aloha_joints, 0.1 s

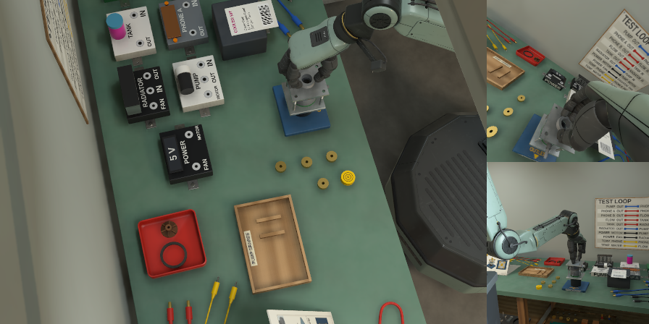R joints 44 11 93 11 -69 -18, 526 -350 164, 0 0 -100, 90 -44 0, 26, tips 20 33 149, 31 77 150, 8 78 150, -13 51 67. Torso joints 825. Base. Camera 1046 186 1591, -20 -29 -94, -84 54 1
[0.763, 0.187, 1.631, 0.193, -1.202, -0.315, 0.22, 0.020, 0.033, 0.149, 0.031, 0.077, 0.150, 0.008, 0.078, 0.150, -0.013, 0.051, 0.067, 0.825, 0.000, 0.000, 0.000]

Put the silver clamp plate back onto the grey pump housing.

[0.763, 0.185, 1.624, 0.193, -1.192, -0.317, 0.09, 0.023, 0.052, 0.143, 0.029, 0.067, 0.147, 0.008, 0.069, 0.147, -0.013, 0.051, 0.067, 0.826, 0.000, 0.000, 0.000]
